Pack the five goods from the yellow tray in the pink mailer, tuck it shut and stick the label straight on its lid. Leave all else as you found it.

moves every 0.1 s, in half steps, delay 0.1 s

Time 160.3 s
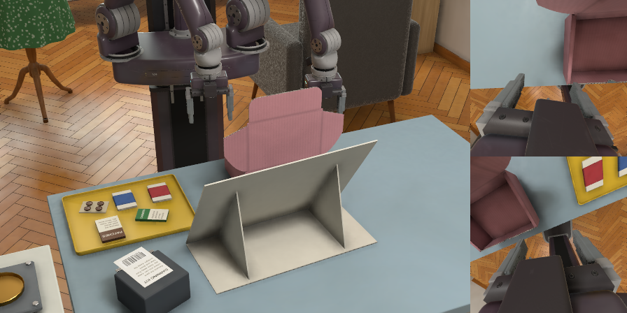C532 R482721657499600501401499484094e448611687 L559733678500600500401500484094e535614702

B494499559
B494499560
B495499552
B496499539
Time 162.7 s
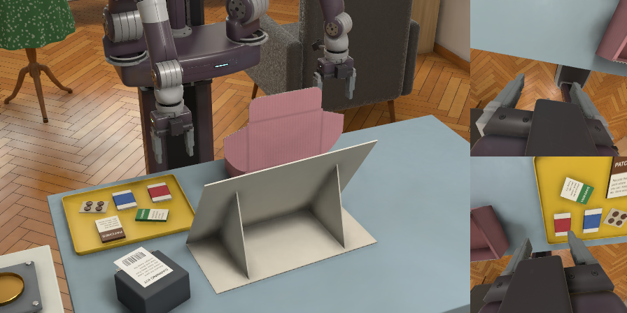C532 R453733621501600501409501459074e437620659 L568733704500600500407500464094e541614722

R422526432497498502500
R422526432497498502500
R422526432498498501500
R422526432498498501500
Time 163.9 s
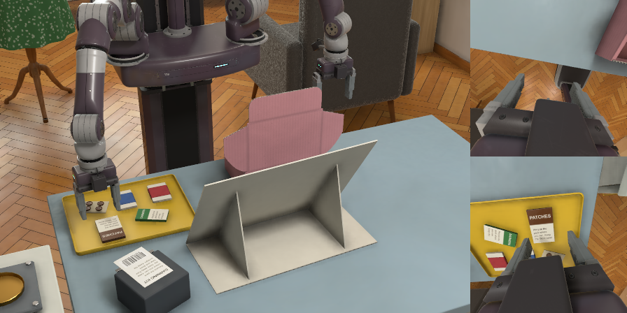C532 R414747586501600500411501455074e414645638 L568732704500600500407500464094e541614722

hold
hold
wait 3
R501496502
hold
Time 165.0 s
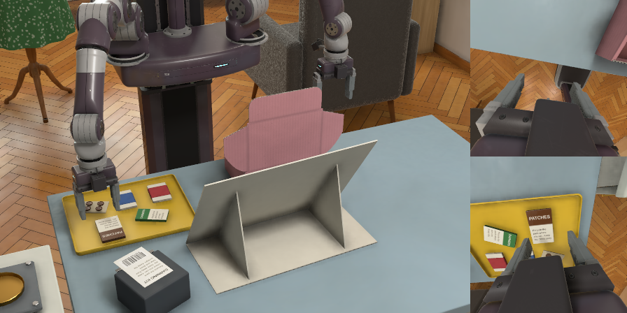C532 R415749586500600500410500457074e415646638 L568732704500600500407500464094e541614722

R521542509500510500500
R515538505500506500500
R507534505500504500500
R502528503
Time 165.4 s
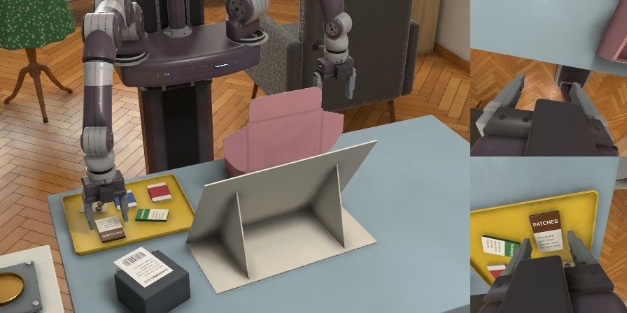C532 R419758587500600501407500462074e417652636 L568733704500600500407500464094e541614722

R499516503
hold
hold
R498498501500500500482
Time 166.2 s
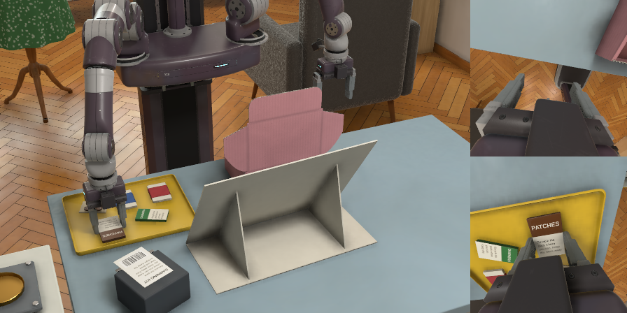C532 R419760587500600501407500462058e417654636 L568732704500600500407500464094e541614722

R501498502499500498490
R499498503500500500490
hold
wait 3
R498474501
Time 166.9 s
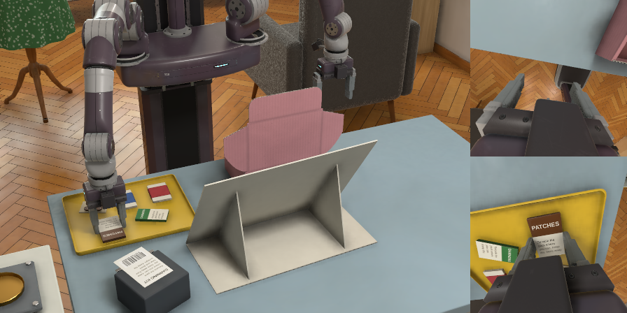C532 R419760587500600500407500462056e417654636 L568732704500600500407500464094e541614722

R501448502
R509424511
R520416523
R543432542
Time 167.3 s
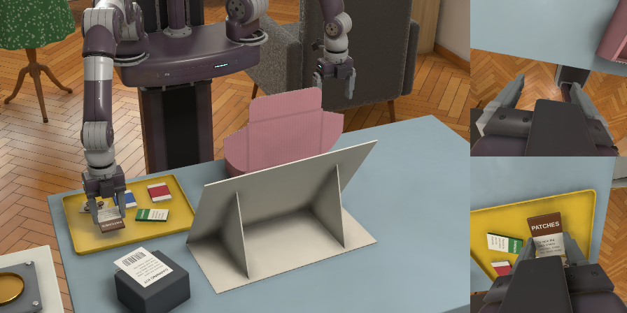C532 R420748589500600499407500462056e418641640 L568732704500600500407500464094e541614722

R565456562
R577476573
R579486577
R577490578
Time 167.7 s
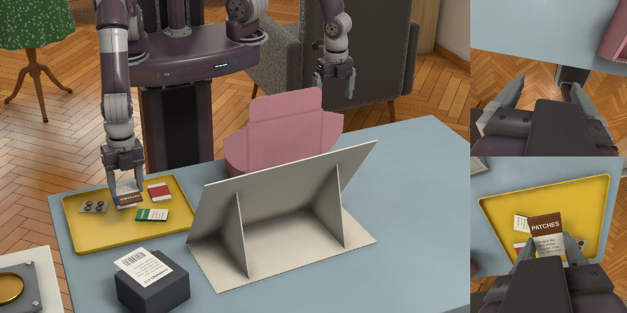C532 R434740602500600499407499463056e428629649 L568733704500600500407500464094e541614722

R577490578
R580490579
R579492577
R581492576
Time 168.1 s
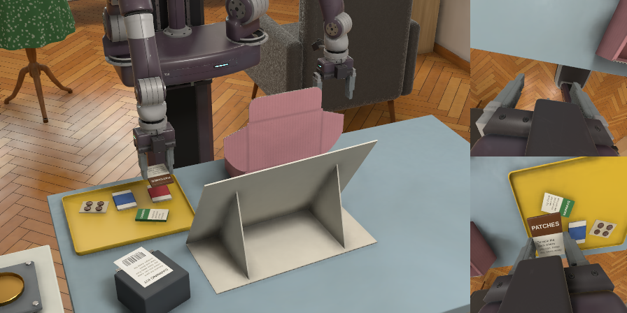C532 R451738618499600499407499463056e438623657 L568733704500600500407500464094e541614722

R584492574501502497500
R589494566
R594496554
R601498543
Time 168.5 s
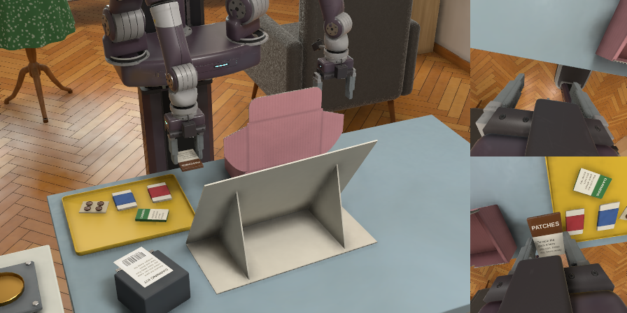C532 R470737633499600499407499464056e450622666 L568733704500600500407500464094e541614722

R603500538
R604500537
R604498537
R604498537
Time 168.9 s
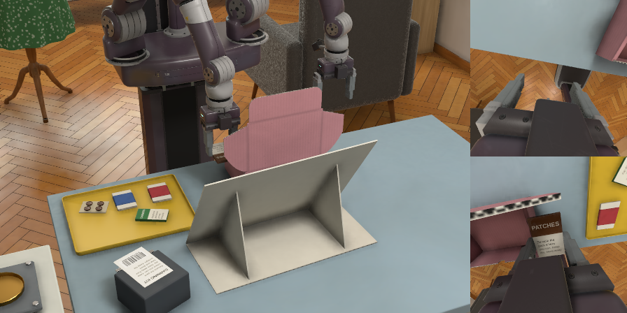C532 R492736641499600500407499464056e462626671 L569733704500600500407500464094e541614722

R603500535
R601510532501500497500
R595524528
R569556516
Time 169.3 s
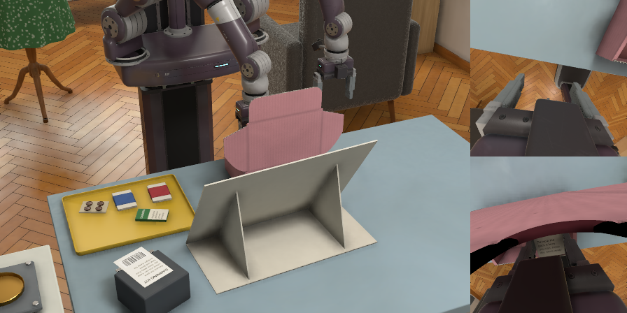C532 R514738648499600500407499464056e474635675 L569733704500600500407500464094e540614722

R540584502
R517584493
R503570494
R499550498
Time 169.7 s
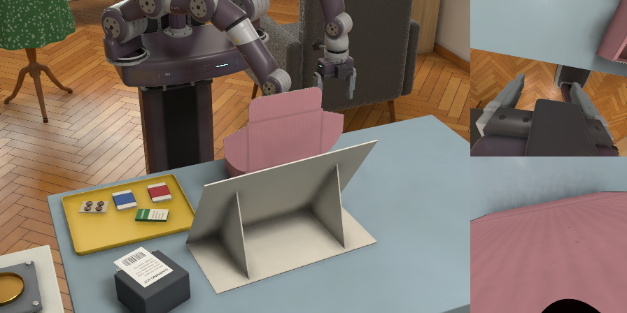C532 R522754648499600500407499464056e480650673 L569733704500600500407500464094e540614722

R498534501
R498516501
hold
R498500501
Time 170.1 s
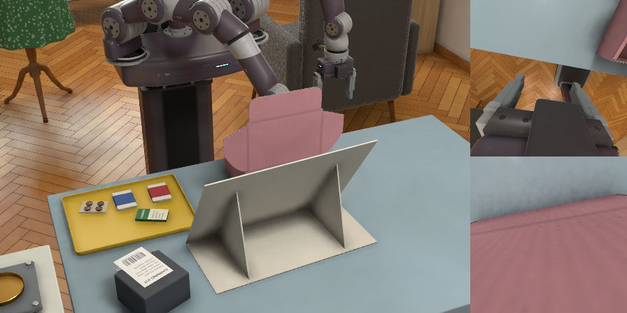C532 R522760648500600500407500463056e481653673 L569733704500600500407500464094e540614722

hold
R498500501500500500512
hold
hold
hold
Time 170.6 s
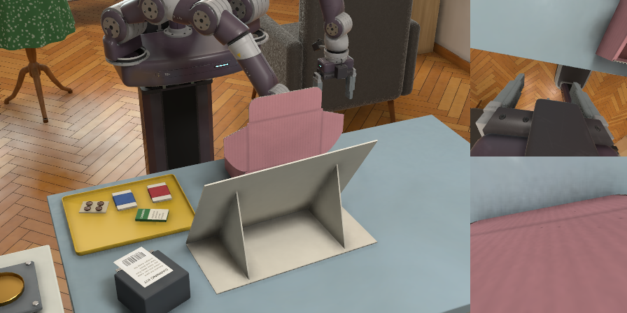C532 R523761648499600500407500463068e481654673 L569733704500600500407500464094e540614722

R497494502
R497476502
R498454504
R497426506499502498500
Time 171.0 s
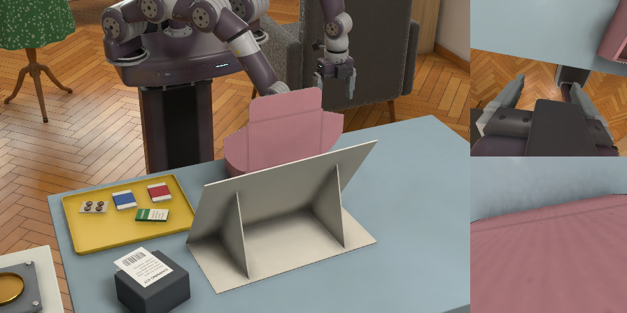C532 R522756648500600500407500463068e480649673 L569733704500600500407500464094e540614722

R491408508
R468408500
R444424491501502502500
R418456482
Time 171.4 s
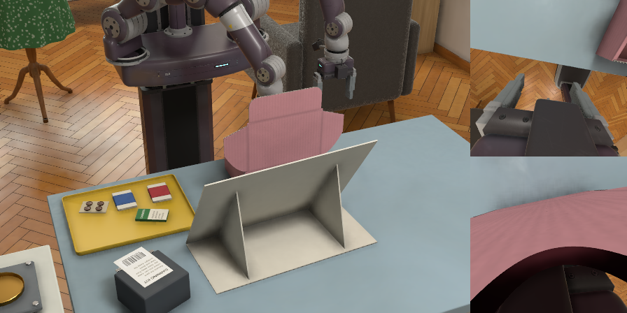C532 R516738648501600499406501465068e473633675 L569733704500600500407500464094e541614722

R398484476
R394498473
R392500472501502502500
R392500472
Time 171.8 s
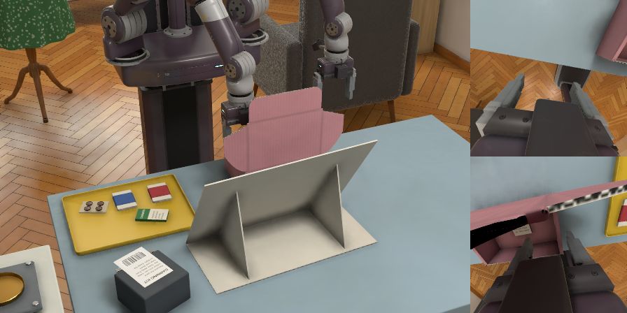C532 R495736642501600500406501466068e461625672 L568733704500600500407500464094e541614722

R390502473
R392502472
R392504472
R392514472499502503500e451494466 Le498500501
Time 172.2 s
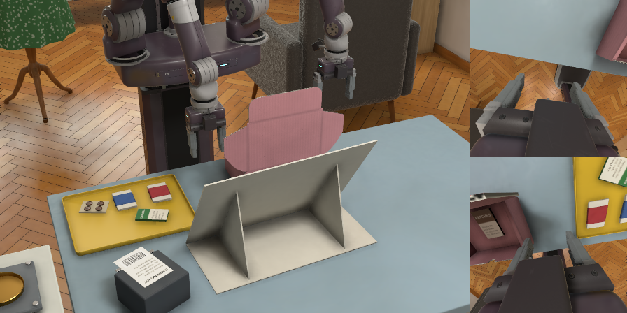C532 R472737636501600501406501466068e449621667 L568733704500600500407500464094e541614722

R395522470
R402530471
R410536476
R432528482
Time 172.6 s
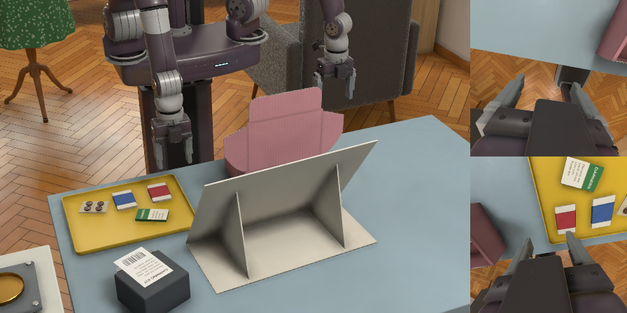C532 R451743630501600501406501467068e438623658 L568733704500600500407500464094e540614722

R455518489498502501500
R474510494
hold
hold
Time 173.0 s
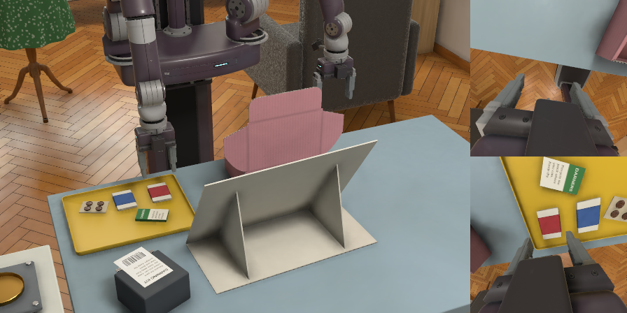C532 R445746628501600500405501468068e435625656 L568733704500600500407500464094e540614722

hold
R496514500
R492532502501500502500
R489542502
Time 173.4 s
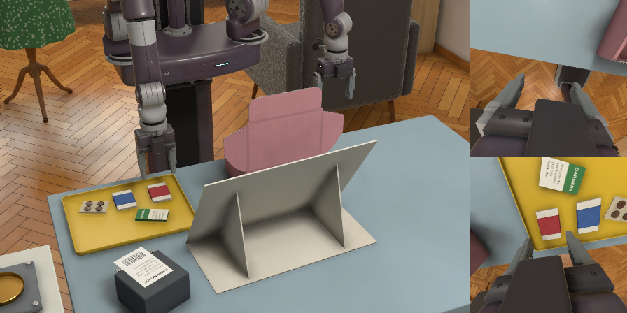C532 R445749628500600501405500467068e435628654 L568733704500600500407500464094e540614722

R489544502
R492538502
R497528502
R499524503
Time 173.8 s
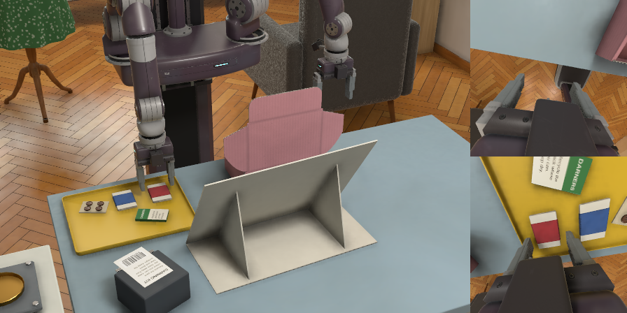C532 R443758628500600501405500468068e436635650 L568733704500600500407500464094e540614722

R498522501
R499514503
hold
R498500501498500501503
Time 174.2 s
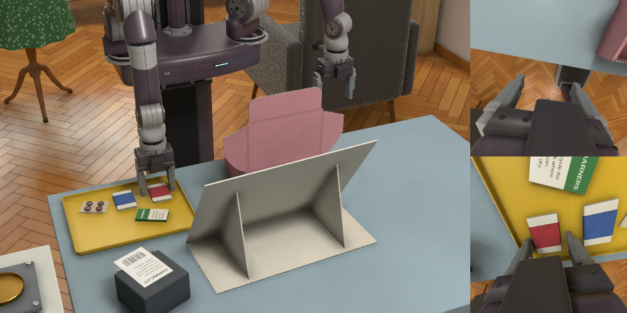C532 R443761628500600501405500468068e436638649 L568733704500600500407500464094e540614722

R498500501498500501484
hold
R498500501
hold
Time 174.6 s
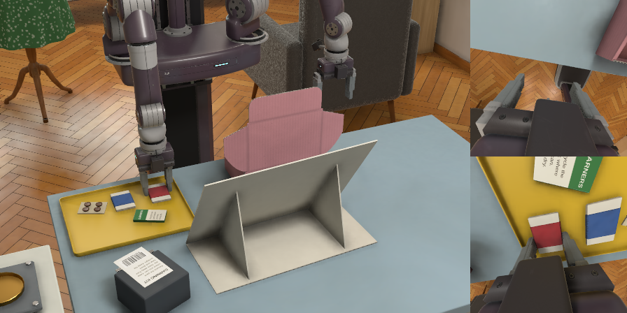C532 R443761628499600500405499468054e436637649 L568733704500600500407500464094e540614722

R498500501500500500490
R498500501500500500490
R498500501500500500490
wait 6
R498480501
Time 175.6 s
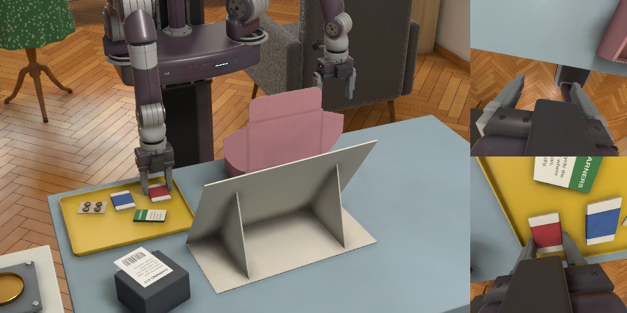C532 R443761628499600500405499468053e436637649 L568733704500600500407500464094e540614722

R498454501
R506428503
R518416508
R544424516501498502500
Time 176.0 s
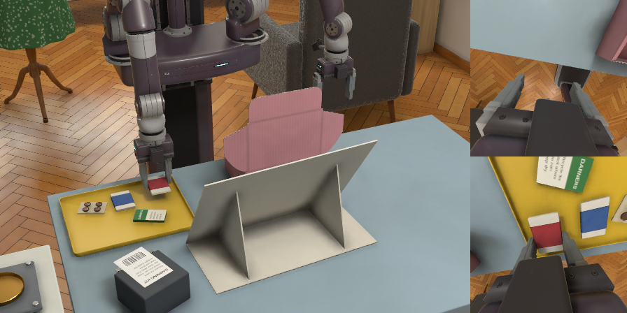C532 R444749629500600500405499468053e436626656 L568733704500600500407500464094e540614722

R571440524
R589458527502498499500
R596474530
R599484531
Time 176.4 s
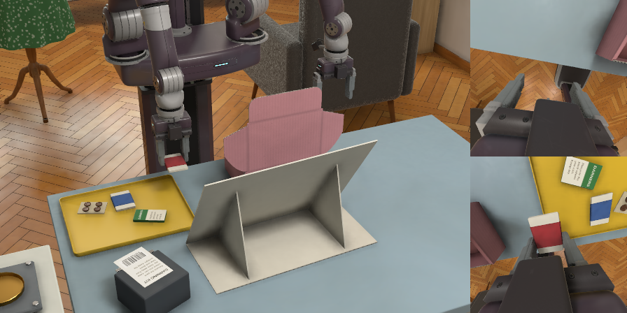C532 R460738633498600500406498466053e445620664 L568733704500600500407500464094e540614722

R599490531
R600496530501498497500
R602498529
R600498530
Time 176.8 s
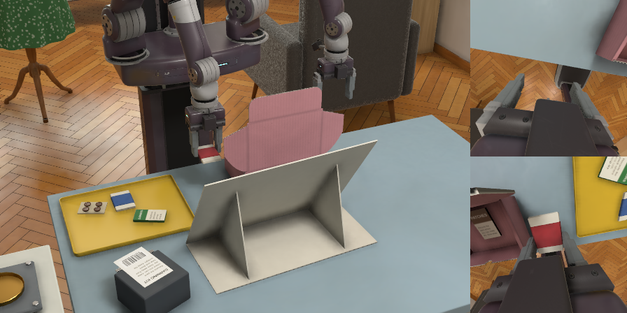C532 R482736640498600500406498466053e457623670 L568733704500600500407500464094e540614722

R600498530
R600500530501498497500
R600502530
R597510527
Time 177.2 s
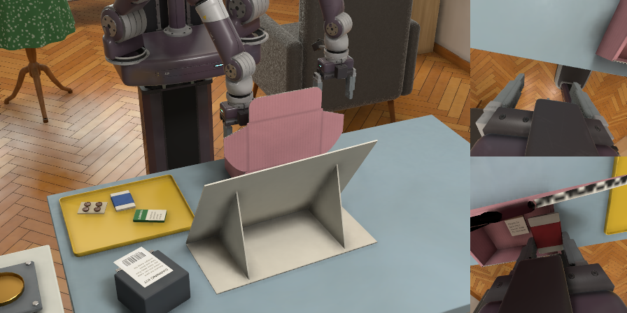C532 R504736646498600500406498465053e469629674 L569733704500600500407500464094e540614722

R591522521501498497500
R566552510
R537578500
R515578494
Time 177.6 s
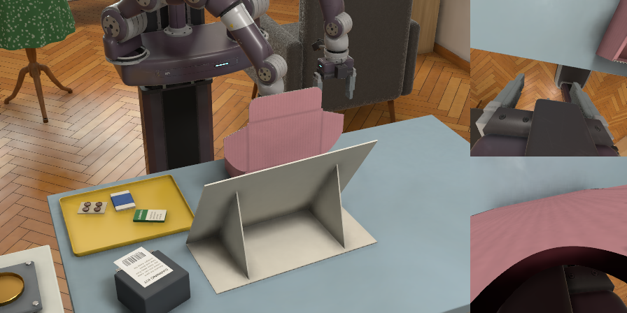C532 R521745649498600501407498464053e478643674 L569733704500600500407500464094e540614722

R503564494
R499546498
R498530501
R498514501
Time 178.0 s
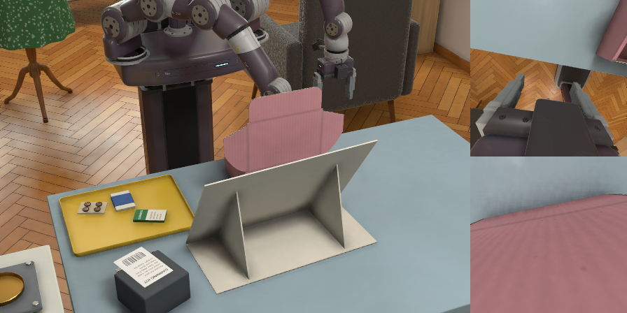C532 R522758648499600501407499464053e481652673 L568733704500600500407500464094e540614722

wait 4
R497500502
R496500500
hold
hold
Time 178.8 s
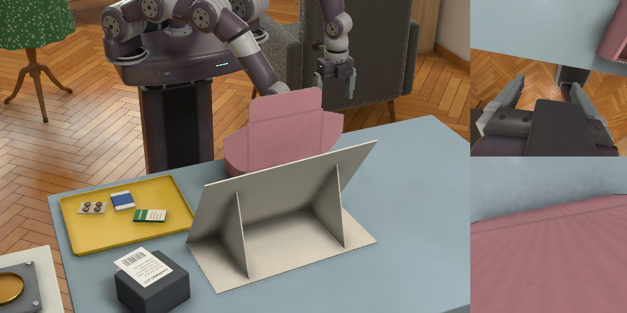C532 R522759648499600500407499464053e481652673 L569733704500600500407500464094e540614722

R497500502
hold
R497500502500500500512
hold
hold
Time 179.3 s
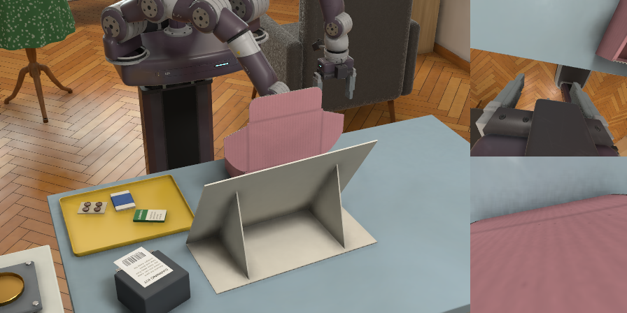C532 R522759648499600500407499464065e481652673 L568733704500600500407500464094e540614722

hold
R498486501500496500500
R498466504500488500500
R496442505500480500500
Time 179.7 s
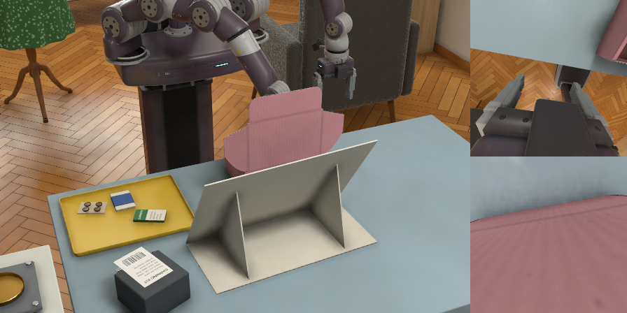C532 R522756648499600500408499460065e480650673 L569733704500600500407500464094e540614722

R495418507500474500500
R486412504500468500500
R469424499500466500500
R447448492501466502500
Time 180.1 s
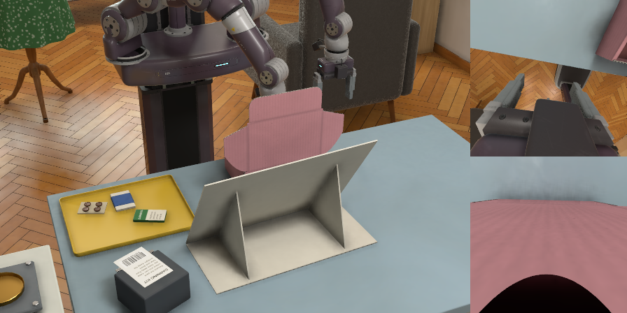C532 R519739649500600500420500440065e475635676 L569733704500600500407500464094e540614722

R422472480501464502500
R406490473499464503500
R398498471499464503500
R398500471501464502500
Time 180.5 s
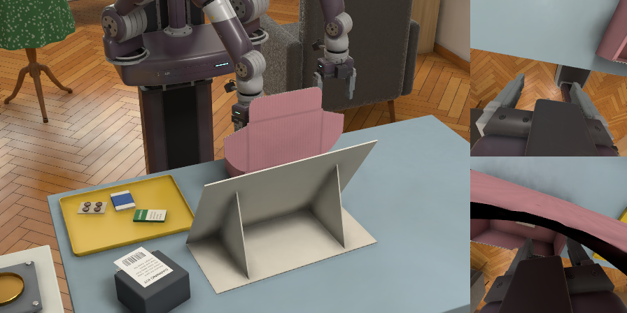C532 R500736643500600500439500421065e464627672 L568733704500600500407500464094e540614722

R398500471500464500500
R395500470498466501500
R395502470499466503500
R396504472499464503529
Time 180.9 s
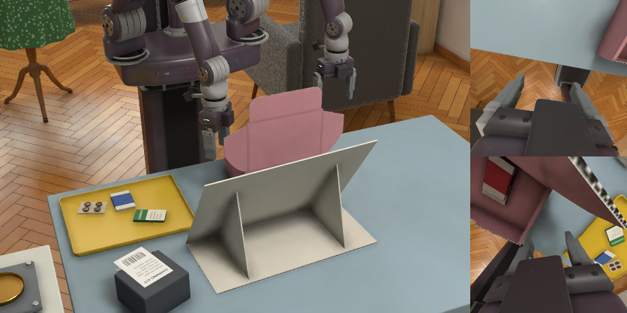C532 R479736637500600500462500407065e453622667 L568733704500600500407500464094e540614722

R394506469499464503500
R397508469499466503500
R399514468499464503500
R399518466499464503500
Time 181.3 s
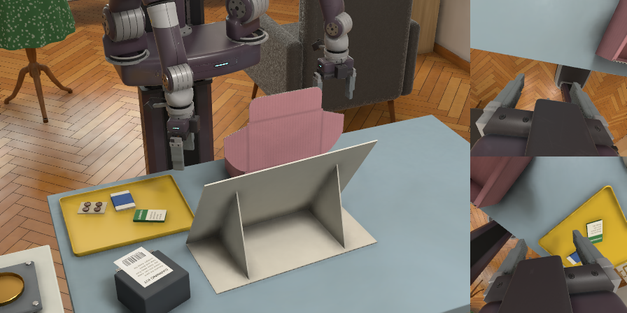C532 R457738630500600500489500401094e441621662 L568733704500600500407500464094e540614722

R397520465499464503500
R399520466498466501500
R400520467498466501500
R403520468498466504500
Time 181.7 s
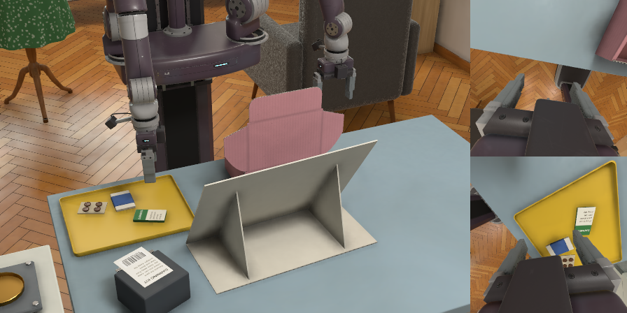C532 R436743622501600500516500401094e428625655 L568733704500600500407500464094e540614722

R410518471498468504500
R426514476499474503500
R450510485499484503500
R472504491498490501500
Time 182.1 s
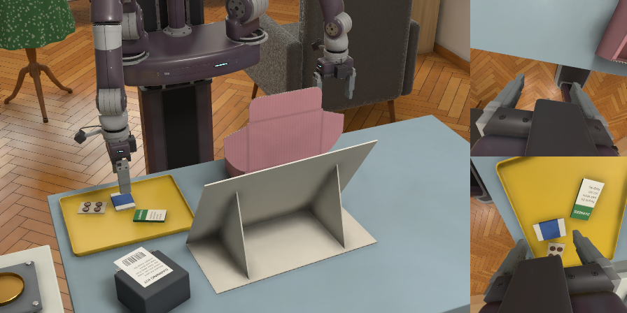C532 R421746617500600500535500406094e419628651 L568732704500600500407500464094e540614722

R489502497
hold
R498498501
hold
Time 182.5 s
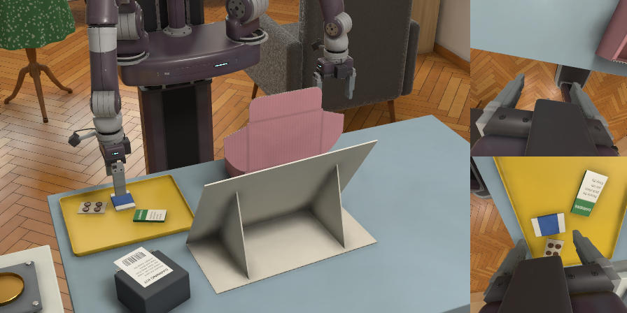C532 R419746616500600499537499407094e418629650 L568733704500600500407500464094e540614722

hold
hold
R501498502
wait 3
R501522502
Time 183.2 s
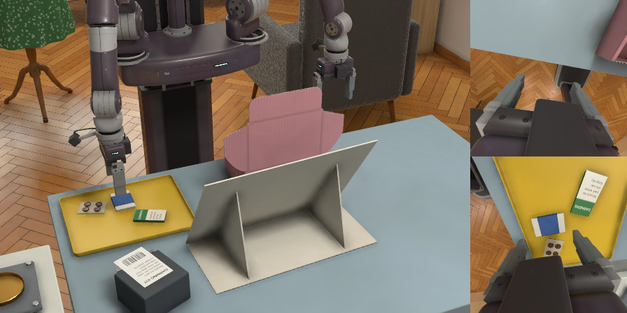C532 R420746616500600499536499407094e418629650 L568733704500600500407500464094e540614722

R504544500
R503548498
R502544499
R501536502500500500500
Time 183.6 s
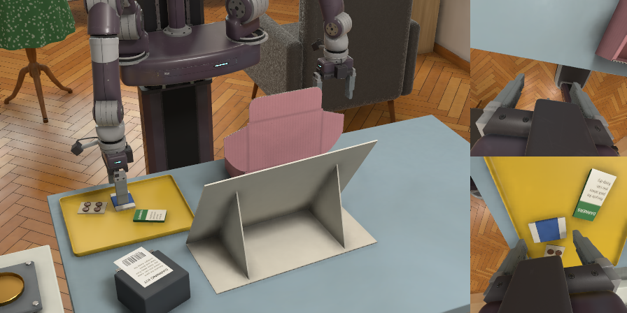C532 R420755615500600500536500407094e419637646 L568733704500600500407500464094e540614722

R499528503
R499516503
hold
hold
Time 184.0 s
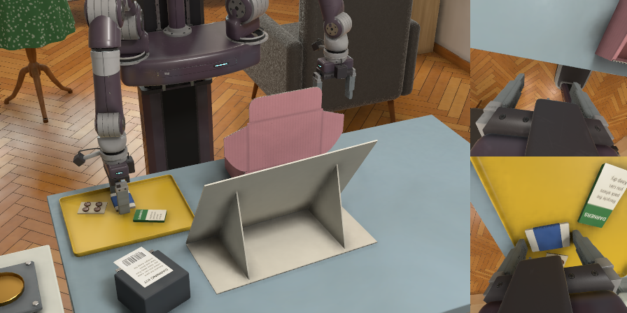C532 R420761616500600500536500407094e419640644 L568732704500600500407500464094e540614722

R498498501498500501484
hold
R498500501500500500500
hold
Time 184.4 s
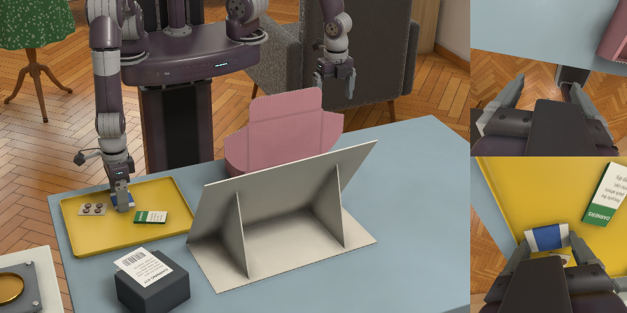C532 R420761616500600500536500407080e419640644 L568733704500600500407500464094e540614722

hold
hold
R499498503500500500490
R499498503500500500490
R500498500498500501490
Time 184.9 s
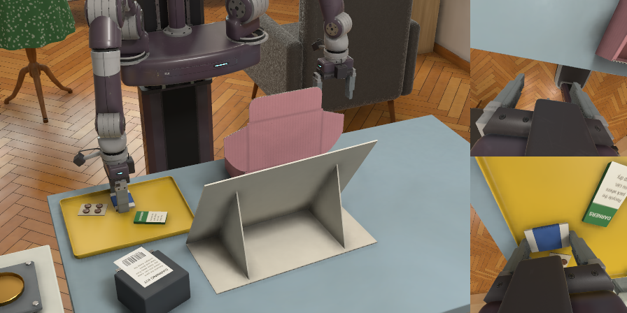C532 R420761616500600500536500407079e419640644 L568733704500600500407500464094e540614722

hold
hold
hold
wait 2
R499476503500508500500
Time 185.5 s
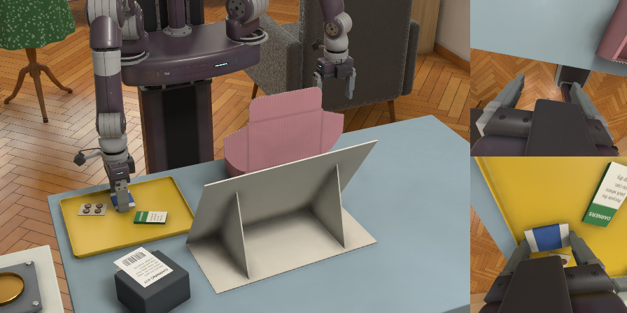C532 R420761616499600500536500407079e419640644 L568732704500600500407500464094e540614722

R499452503499516498500
R506432506502524499500
R517420509502530499500
R542432517502534499500
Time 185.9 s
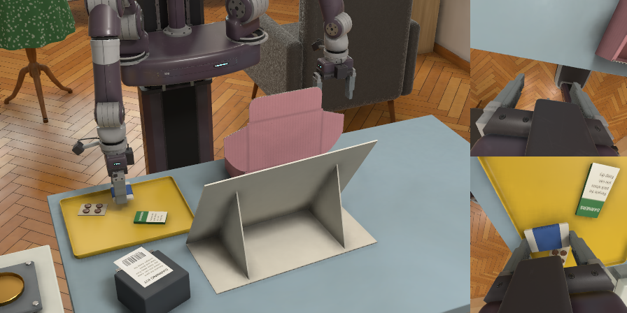C532 R421749616500600499522499403079e420629650 L568732704500600500407500464094e540614722

R568450526502536499500
R588468532502536499500
R597482536502536499500
R599488540501534497500
